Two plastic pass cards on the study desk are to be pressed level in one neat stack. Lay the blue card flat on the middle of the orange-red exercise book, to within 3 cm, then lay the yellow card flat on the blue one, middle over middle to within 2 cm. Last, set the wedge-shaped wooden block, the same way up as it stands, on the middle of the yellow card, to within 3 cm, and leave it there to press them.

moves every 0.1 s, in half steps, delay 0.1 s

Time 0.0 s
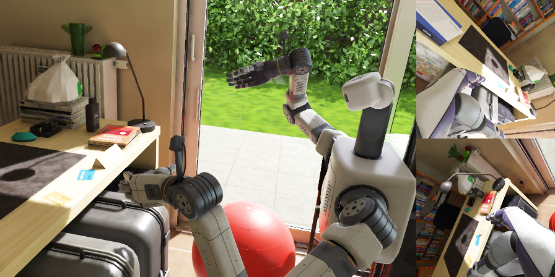C521 R530568581410518461470538588096t515488623i521606624m504606625r487607622l472604602e600611629 L475606453494518598596475510096t515512623i521394624m504394625r487393622l472396602e539665397

hold
R500494500 L500494500
R500482500e500482500 L500482500e500482500
R500464500e500464500 L500464500e500464500
R502450500e498450500 L500448500e498450500
R502444500e494448498 L502444500e496446500
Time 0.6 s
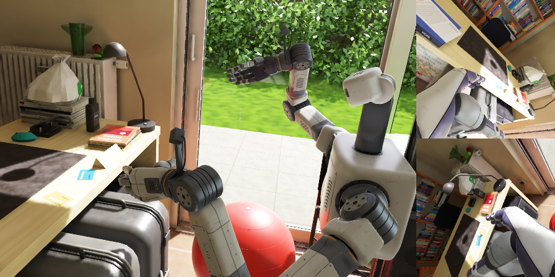C521 R530562581410518461470538588096t515488623i521606624m504606625r487607622l472604602e599605629 L475599453494518598596475510096t515512623i521394624m504394625r487393622l472396602e539659397

R500446500e496448498 L500446500e498448500
R498454500e502452500 L500454500e502454500
R500468500e508462504 L500468500e506464500
R500482500e508478504 L500484500
hold
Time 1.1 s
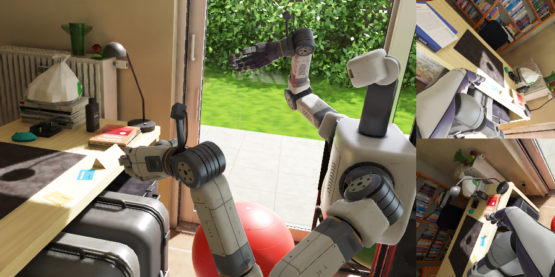C521 R530552581410518461470538588096t515488623i521606624m504606625r487607622l472604602e600594629 L475589453494518598596475510096t515512623i521394624m504394625r487393622l472396602e539648397

hold
hold
R500500500
hold
B501500503
B503500511
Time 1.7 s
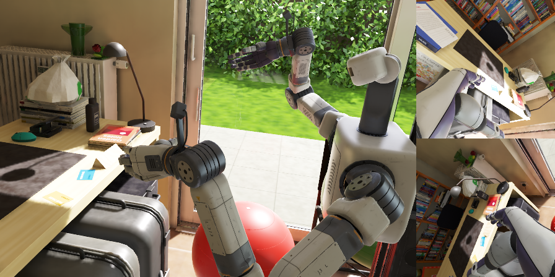C521 R530552581410518461470538588096t515488623i521606624m504606625r487607622l472604602e599594629 L475589453494518598596475510096t515512623i521394624m504394625r487393622l472396602e539649397

B505500523
B508500536
B511499548
B513499557
B515499564
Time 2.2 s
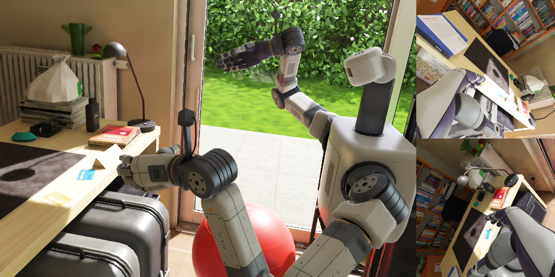C521 R515552569415518450459538583096t515488623i521606624m504606625r487607622l472604602e574594624 L477589435482518597594475522096t515512623i521394624m504394625r487393622l472396602e549649386

B516497570
B516496575
B516496576
B515495576
B514494572
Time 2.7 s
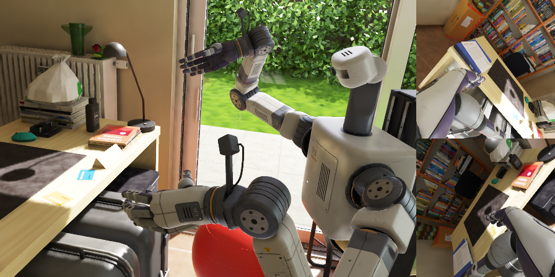C521 R491552541430518431440538570096t515488623i521606624m504606625r487607622l472604602e539594611 L487589402459518589586475545096t515512623i521394624m504394625r487393622l472396602e567649373

B512494568
B511494561
B509495553
B507496542
B504497531
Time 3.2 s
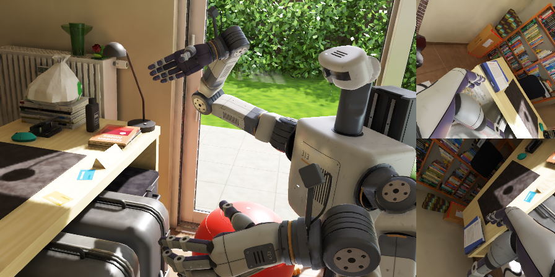C521 R475552508450518415424538553096t515488623i521606624m504606625r487607622l472604602e501594587 L507589372437518575571475566096t515512623i521394624m504394625r487393622l472396602e593649366

B502498519
B500500508
hold
hold
hold
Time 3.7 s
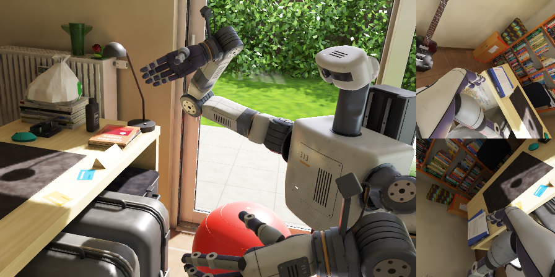C521 R474552502455518413421538549096t515488623i521606624m504606625r487607622l472604602e498594583 L513589368433518572568475569096t515512623i521394624m504394625r487393622l472396602e597649365

hold
hold
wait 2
Ri499500500m500491500r500498500
Ri497500500m500470494r500475500l501490505
Ri495500500m501447474r501445484l504460505
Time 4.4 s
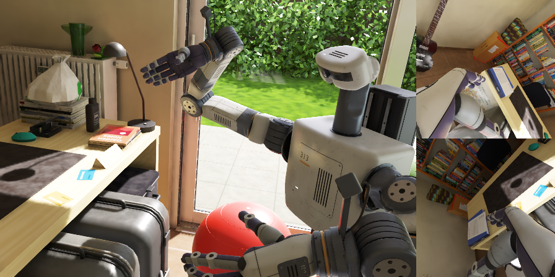C521 R474552502455518413421538549096t515488623i520606624m504594625r487599622l472602603e498594583 L512589368433518572568475569096t515512623i521394624m504394625r487393622l472396602e597649365

Ri495500500m502450453r502441459l507438483
Rm502471457r502463446l506449456
Rr501488463l503476456
Rr501499485l500498474
Rr501500496l500500494
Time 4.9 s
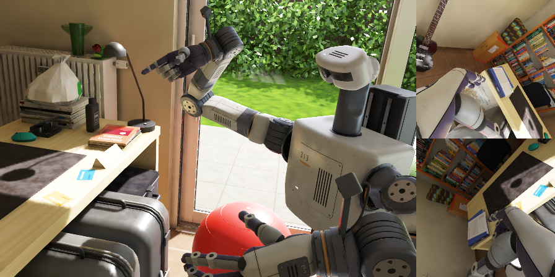C521 R474552502454518413421538549072t515488623i515605624m506544575r490540568l478538563e498594583 L512589368433518572568475569096t515512623i521394624m504394625r487393622l472396602e597649365

R498502502t500504501i500492501l500501497
R487518511508496500500t500512502i500483502r500500499
R471538524516494499500t500513501i500484501
R460552532526490499500t500513500i500487500
R456556536532486498500t500510500i500488500
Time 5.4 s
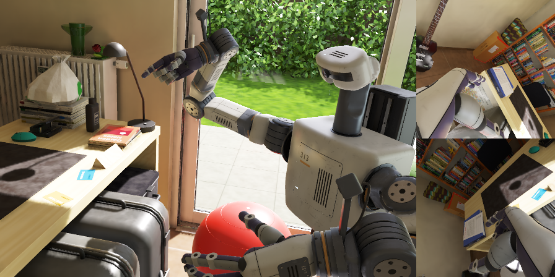C521 R469558505458527413420533549048t515502625i515587625m506544575r490540566l478539560e502598589 L512589368433518572568475569096t515512623i521394624m504394625r487393622l472396602e597649365

R456556536536484496500t500512500i500495500
R456556534536486496500t500511500i500495500
R454556534538486498500t500506500i500493500m500500499r500500499l501500499
R454558534536486498500t500501500i500497500m500499500r500500499
R456558534536486496500t500501500i500497500
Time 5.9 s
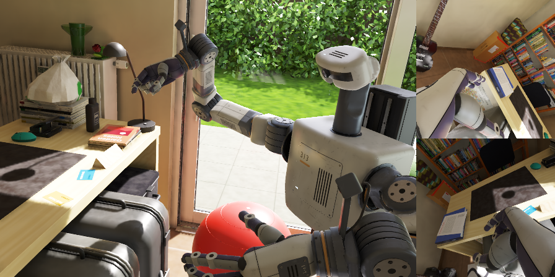C521 R458574514470554421414521547031t515514625i515576625m506544574r490540566l479539560e509603597 L512589368433518572568475569096t515512623i521394624m504394625r487393622l472396602e597649365

R456556534536486496500t500514498i501487498m500500498r500500498l500500498
R456556532538486498500t500502500i500501500m500501500r500500501l500500501
R454558532538486498500r500500501l500500501
R456558532536486498500m500500501
R456558532536486498500
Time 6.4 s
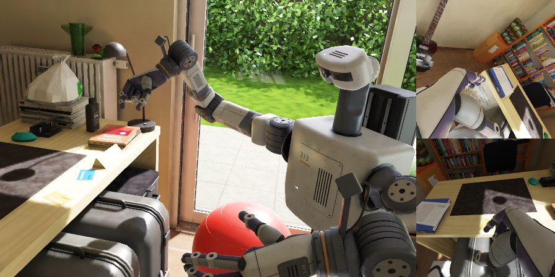C521 R449587523480575437409510541027t515517625i515576625m506544574r490540566l479539560e510604598 L512589368433518572568475569096t515512623i521394624m504394625r487393622l472396602e597649365

R456558530536486498500
R456560530538486498500
R456558530536486498500
R456560530536486498500
R458558530536486498500
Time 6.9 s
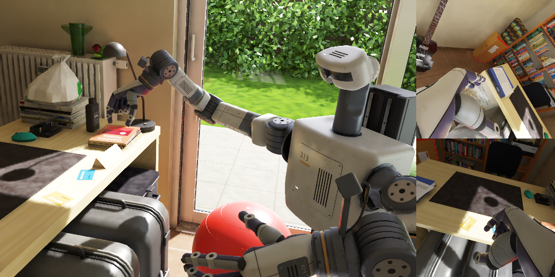C521 R438603532489591461405501531029t515516625i515577625m506544574r490540566l479539560e509606598 L512589368433518572568475569096t515512623i521394624m504394625r487393622l472396602e597649365

R458560530538486498500
R458558530536486498500e487502491
R456562530536486498500e489504489
R456560530536486498500e489504491
R458562530538486498500e487508487
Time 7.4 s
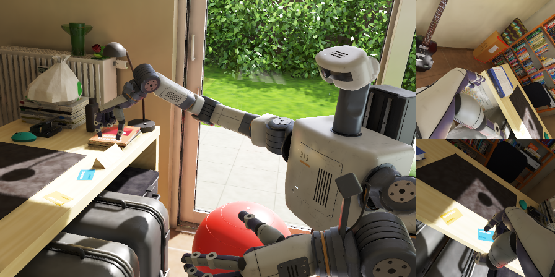C521 R428618541495599490402496518029t515516625i515577625m506544574r490540566l479539560e507608595 L512589368433518572568475569096t515512623i521394624m504394625r487393622l472396602e597649365

R458560530536486498500
R456562530536486498500
R456560530536486498500
R458562530538486498500
R456560532536486498500
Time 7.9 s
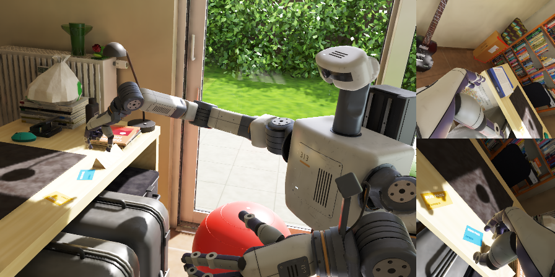C521 R416635550497597524400496503029t515516625i515577625m506544574r490540566l479539560e503611591 L512589368433518572568475569096t515512623i521394624m504394625r487393622l472396602e597649365

R456560532536484498500
R454560534536484498500
R456560532536486498500
R460552530532488500500
R467542524526490501500
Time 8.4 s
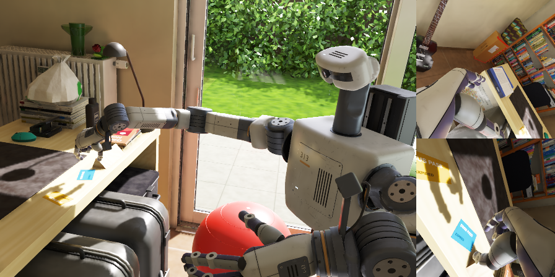C521 R405649560495586551401500490029t515516625i515577625m506544574r490540566l479539560e499615585 L512589368433518572568475569096t515512623i521394624m504394625r487393622l472396602e597649365

R481526517516494499500
R492510506506496500500
hold
hold
hold
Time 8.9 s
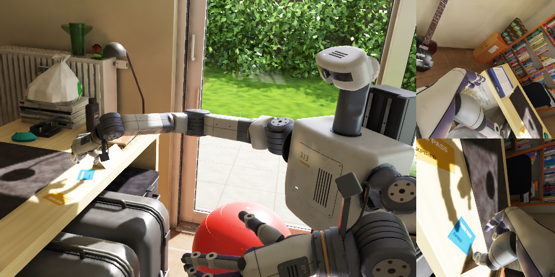C521 R402652562493582557401501486029t515516625i515577625m506544574r490540566l479539560e498616584 L512589368433518572568475569096t515512623i521394624m504394625r487393622l472396602e597649365

R500510498
R500520498
R500526496
R500526496
R500526498
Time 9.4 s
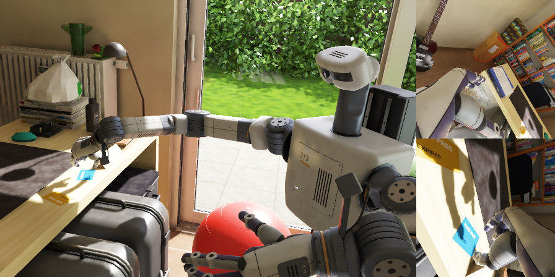C521 R402656562493582557401501486029t515516625i515577625m506544574r490540566l479539560e498617584 L512589368433518572568475569096t515512623i521394624m504394625r487393622l472396602e597649365

R500526498
R500522500
R500518500500498500500
hold
hold
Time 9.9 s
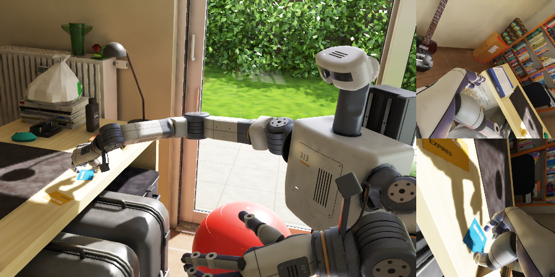C521 R402661561493582557401501486029t515516625i515577625m506544574r490540566l479539560e498619584 L512589368433518572568475569096t515512623i521394624m504394625r487393622l472396602e597649365

hold
R500500500
R500506500
R500510500
R500514500
R500514500
R500516500
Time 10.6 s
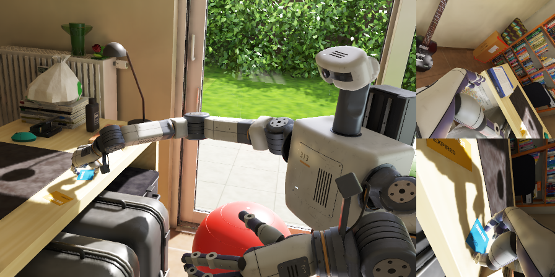C521 R402662561492582557401501486029t515516625i515577625m506544574r490540566l479539560e498619584 L512589368433518572568475569096t515512623i521394624m504394625r487393622l472396602e597649365

R500518500
R500516502
Ri501501500
Ri502501500
Rt503499500
hold
Rt504499500i502500501
hold
Rt502505500i501496500
Ri501495500
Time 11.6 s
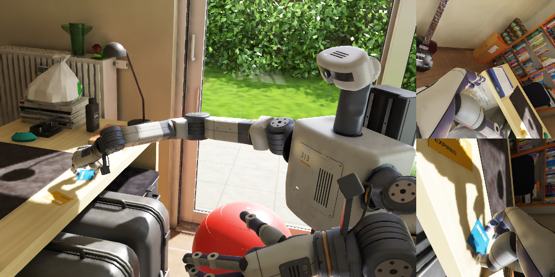C521 R402663561491582557401500486029t514516624i514577625m506544574r490540566l479539560e498620584 L513589368433518572568475569096t515512623i521394624m504394625r487393622l472396602e597649365

hold
R500516502t502505500
Ri501495500
Rt502500500i501498500
Rt503505500i502494500m500500499r500500499l500500499
R500518504t503507499i502491499m500500497r500500497l500500497
Rl501500497
Rt503507499i502491499m500500497r500500497
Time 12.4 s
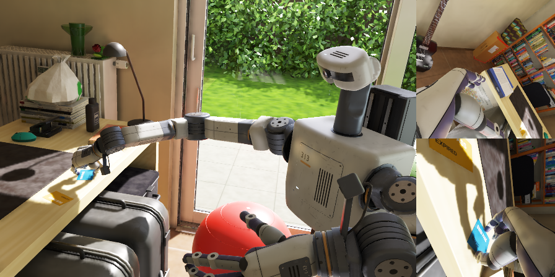C521 R402663561491582557401499485024t512521624i514576625m506544572r490540564l479539558e498620584 L513589368433518572568475569096t515512623i521394624m504394625r487393622l472396602e597649365

Rm500500497r500500497l501501498
hold
Ri502491499m500500497r500500497l500500498
R500514504t503505500i503489499m500500497l500500498
R500502502t503507499i503487498m500500497r500501497l500500498
R500486502t503508499m500500497l500501498
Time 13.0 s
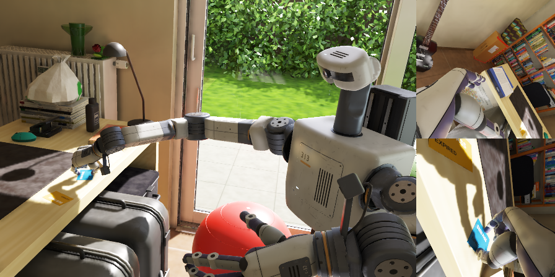C521 R402663561491582557401500485019t514524624i514574625m506544566r490540559l479540554e498620584 L513589368433518572568475569096t515512623i521394624m504394625r487393622l472396602e597649365

R502468502i502488498l500501498
R502450504t501507499i501491499m500501498r499501498
R503438510t500504499i500495499l500501499
R501434518500502500500t500503499i500496499m500501501r499501500
R502442532m500500502r500501502l500500501
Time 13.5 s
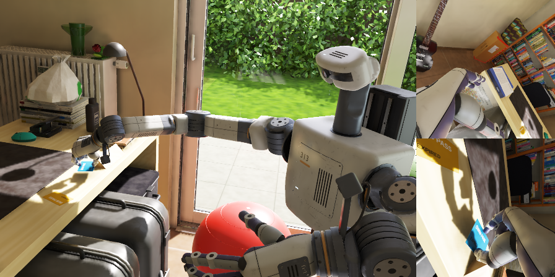C521 R402653563492582557401501486020t515523624i515572625m506545563r490542557l478542552e499617585 L512589368433518572568475569096t515512623i521394624m504394625r487393622l472396602e597649365

R502450546m500500503r500500502
R505468562l501499502
R504480570500502500500
R504492574
R504498574
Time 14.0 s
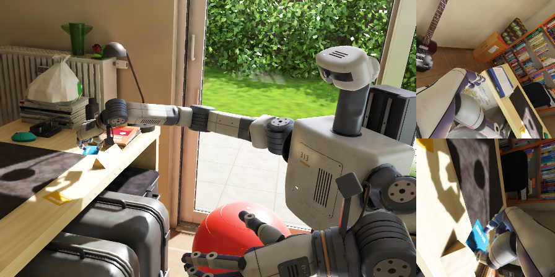C521 R403643578493582557401501487021t515522624i515572625m506545566r490542559l479541554e503613591 L512589368433518572568475569096t515512623i521394624m504394625r487393622l472396602e597649365

R506500574
R506500574500502500500
R506500574
R506500574500502500500
R506500574
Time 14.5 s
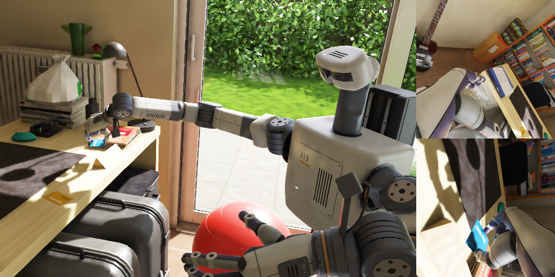C521 R405643596494582557401501488021t515522624i515572625m506545566r490542559l479541554e509611598 L512589368433518572568475569096t515512623i521394624m504394625r487393622l472396602e597649365

R504500574
R504502574
R506500576500502500500
R506500574
R506500574500502500500
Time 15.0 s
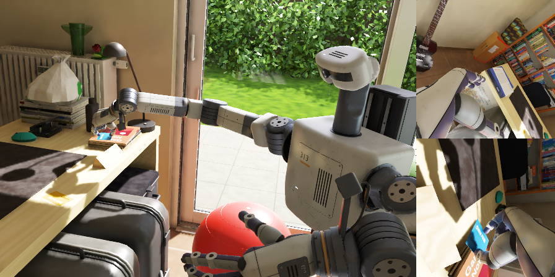C521 R406643615495582557401501489021t515522624i515572625m506545566r490542559l479541554e514610601 L512589368433518572568475569096t515512623i521394624m504394625r487393622l472396602e597649365

R506500574
R506500574
R504500574
R504500574500502500500
R504500572r500500501
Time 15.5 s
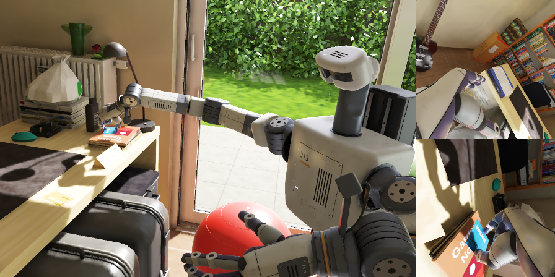C521 R408643633496582557400501490021t515522624i515572625m506545566r490542559l479541554e515609602 L512589368433518572568475569096t515512623i521394624m504394625r487393622l472396602e597649365

R506502572t501506499i501495499r500501500
R506508572502502500500t501507499i501494499m500500499r500501499l500500499
R506516568t501508499i501492499m500500498r500501498l500501498
R503528552t501509499i501491499m500500497r500501497
R502538534t500510498i501490498
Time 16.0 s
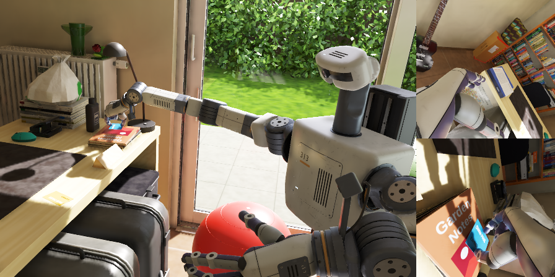C521 R409646650497582557400502492021t515522624i515572625m506545565r490543557l478541552e512610600 L512589368433518572568475569096t515512623i521394624m504394625r487393622l472396602e597649365

R501538518t500508498i501492498l500500499e494504496
R500530508t500505499i501495499e498502498
R500516502t500504499i500497499m500500501r500499501l500500501
Rm500500502r500499502l501499502
Rm500500503
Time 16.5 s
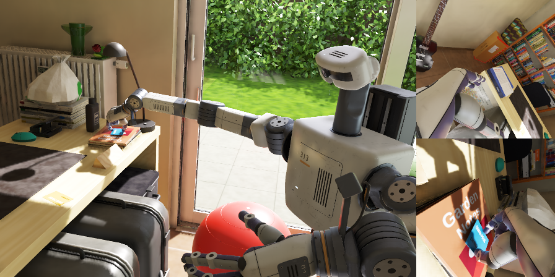C521 R409653652497582557400502492021t515522624i515572625m506545564r490542557l478541552e511611599 L512589368433518572568475569096t515512623i521394624m504394625r487393622l472396602e597649365

Rr500500502
hold
R500502500
R500506500
R500510500
R500510500
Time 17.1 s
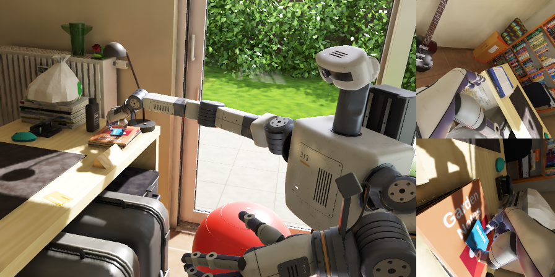C521 R409653652497582557400502492021t515522624i515572625m506545566r490542559l479541553e511612599 L512589368433518572568475569096t515512623i521394624m504394625r487393622l472396602e597649365

R500510500
R500510500
R500500500
Rt501504500i502495500
Rr500500499
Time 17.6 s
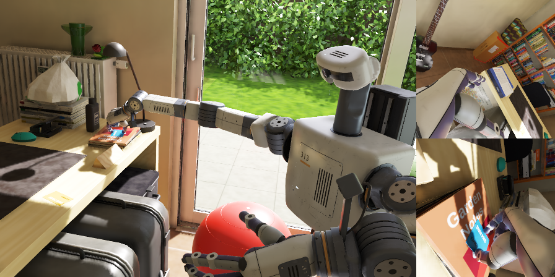C521 R410654652496582557400502492021t515522624i514572625m506545566r490542559l479541553e511612599 L513589368433518572568475569096t515512623i521394624m504394625r487393622l472396602e597649365

hold
Rm500500499
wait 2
Rt500503499i500497499m500499501r500500501
Rt500499500i500501500m500499504r500500502l500500502
Rt500495500i500505500m500500506r500497504l500499506
Rt500494500i500506500m500500506r500497504l500499505
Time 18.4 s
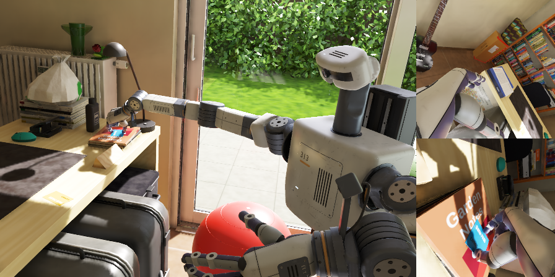C521 R409654652496582557400501492021t515522624i515572625m506544568r490542560l479540554e511612599 L512589368433518572568475569096t515512623i521394624m504394625r487393622l472396602e597649365

Ri500506500m500500505r500498504l500499504
Ri500505500
hold
Rr500501501
Rr500501501
R500500500i500501501
R500492500
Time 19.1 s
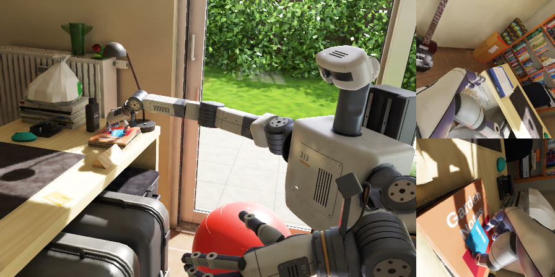C521 R410654652496582557400502492030t515516624i515579625m506544574r490540565l478539560e511612599 L512589368433518572568475569096t515512623i521394624m504394625r487393622l472396602e597649365

R500484500i500500501
R500466496i500498500
R500446492
R496442466500498500500
R492456430500492500500
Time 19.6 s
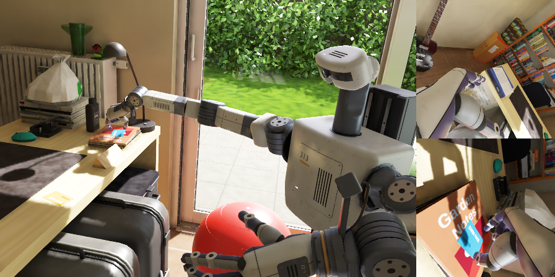C521 R409648652497582557400502492030t515516624i515578626m506544574r490540566l478539560e511610599 L512589368433518572568475569096t515512623i521394624m504394625r487393622l472396602e597649365

R489478400500486500500
R488492390500482500500
R488500388500480500500
R490502390498480498500
R490502388498478498500
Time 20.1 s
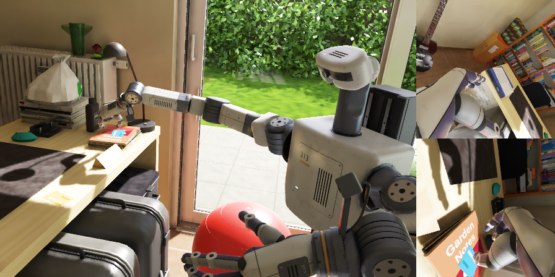C521 R406642626488582557402501478030t515516624i515578626m506544574r490540566l478539560e516609603 L512589368433518572568475569096t515512623i521394624m504394625r487393622l472396602e597649365

R488500388498478500500
R488500386498478500500
R488500388500478500500
R488500388500478500500
R488500388500478500500
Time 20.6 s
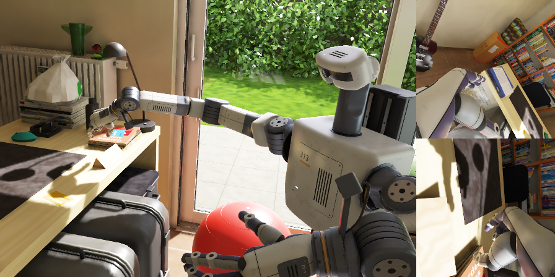C521 R403642601480582554407502462030t515516624i515578626m506544574r490540566l478539560e514610602 L512589368433518572568475569096t515512623i521394624m504394625r487393622l472396602e597649365

R488500390498480500500
R488500388498478500500e473506475
R488500390500478500500e470504472
R488500388500478500500
R488502388500478500500
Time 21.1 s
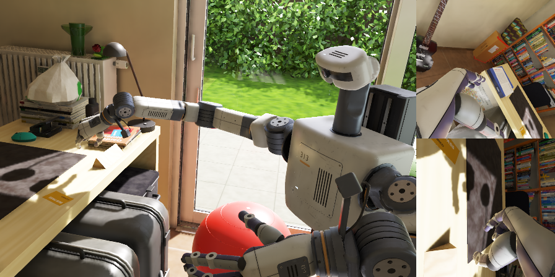C521 R399642571469582548417501444030t515516624i515578626m506544574r490540566l478539560e506612594 L512589368433518572568475569096t515512623i521394624m504394625r487393622l472396602e597649365

R488500388500478500500
R488500388500478500500
R488500388498480500500
R488504390498480500500
R488506390500478500500
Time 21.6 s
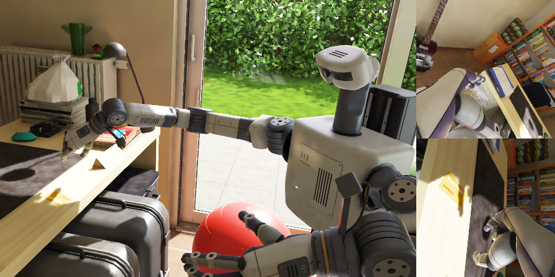C521 R396642542461582541429501430030t515516624i515578626m506544574r490540566l478539560e497616583 L512589368433518572568475569096t515512623i521394624m504394625r487393622l472396602e597649365

R489522398500478500500e471508451
R489542408500478500500
R492554432500480500500
R496556456500484500500
R499540480498490500500
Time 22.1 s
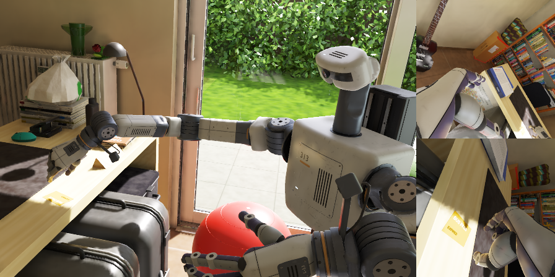C521 R393650520454582534442502418030t515516624i515578626m506544574r490540566l478539560e492619573 L512589368433518572568475569096t515512623i521394624m504394625r487393622l472396602e597649365

R500520492
hold
hold
R500502500
R502512500
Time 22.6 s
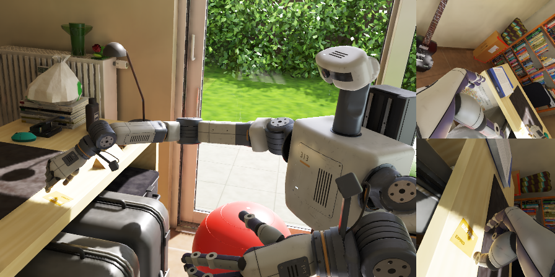C521 R392654518453582532445501417030t515516624i515578626m506544574r490540566l478539560e492620573 L512589368433518572568475569096t515512623i521394624m504394625r487393622l472396602e597649365

R504526500500498500500
R504532500
R502532500500498500500
R502526500500498500500
R502520500
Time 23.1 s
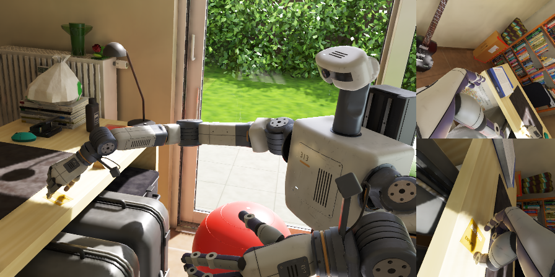C521 R393661518453582531446501416030t515516624i515578626m506544574r490540566l478539560e493622573 L512589368433518572568475569096t515512623i521394624m504394625r487393622l472396602e597649365

R500510500
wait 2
R500502500
R500506500
R500510500i500499499
R500514500
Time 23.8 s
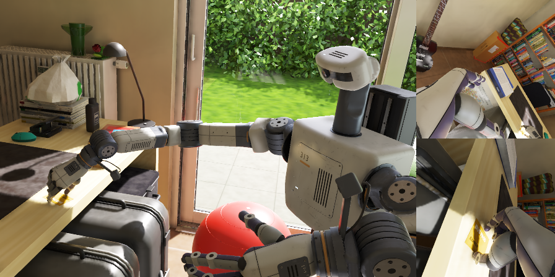C521 R393662518452582531446501416029t515516624i514578626m506544574r490540566l478539560e493623573 L512589368433518572568475569096t515512623i521394624m504394625r487393622l472396602e597649365

R500516500i501499499
Ri501500500
R498516502
Rt503500501i502500501
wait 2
R498518502502498498500t502505500i501495500
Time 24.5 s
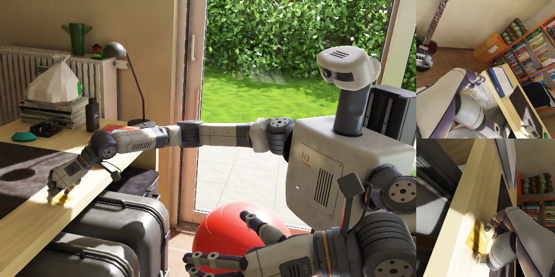C521 R393663518452582531446500416029t513516625i515577625m506544574r490540566l478539560e493624573 L513589368433518572568475569096t515512623i521394624m504394625r487393622l472396602e597649365

hold
Rt502506500
Rt502506500i501495500
Rt502506500
Rt502506499i501500500
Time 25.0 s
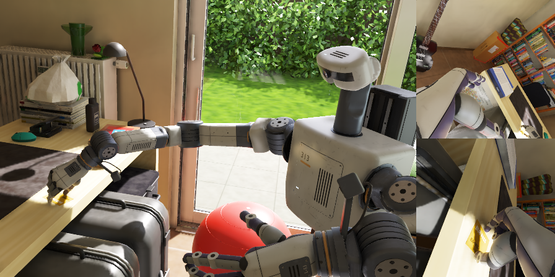C521 R393663518451582530447500415026t513519625i514576625m506544574r490540566l478539560e493624573 L513589368433518572568475569096t515512623i521394624m504394625r487393622l472396602e597649365

R498518504t502506500
R498520504
Rt502505500
Rt503506500
Rt503506500
Rt503506500i501500501
Rt503507500
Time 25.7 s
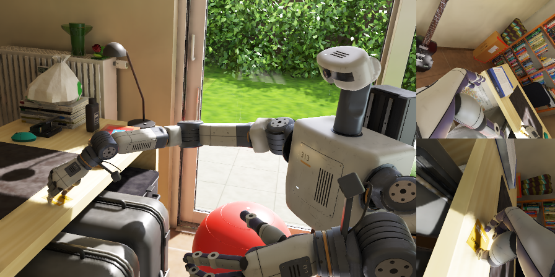C521 R393663518451582530447500415020t512525625i514577625m506544574r490540566l478539560e493624573 L513589368433518572568475569096t515512623i521394624m504394625r487393622l472396602e597649365

hold
R498520502502500498500t503506499
Rt503507499
Rt503503499i501498500
R498520502t504507498i502493499m500500499r500500499l501500499
